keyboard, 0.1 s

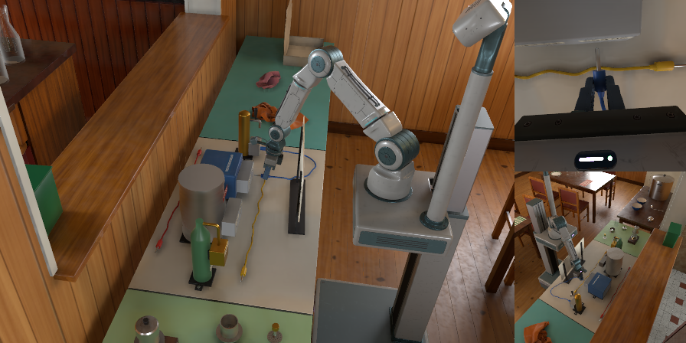R 69 1231 1633, -20 98 3, 14 0 99, 16. Base. Camera 2045, 2 60 80, 100 -3 0

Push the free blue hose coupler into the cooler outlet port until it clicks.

> s1 x16
